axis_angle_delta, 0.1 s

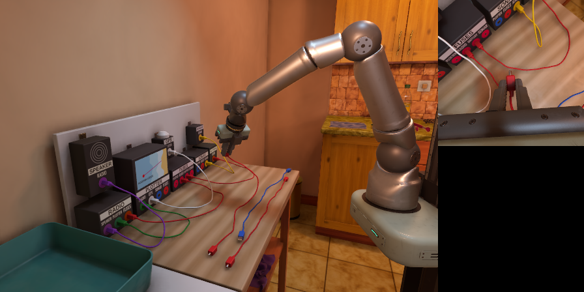R 574 -150 159, 23 -45 -86, -88 -47 0, 14. Base. Camera 569 856 454, 3 -96 -26, -100 -3 -1

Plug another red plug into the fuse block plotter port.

position: 4.6 3.0 -0.3; rotation: 0.03 0.00 1.00 11.5; gripper: 0.0
base: 0.0 0.0 0.0
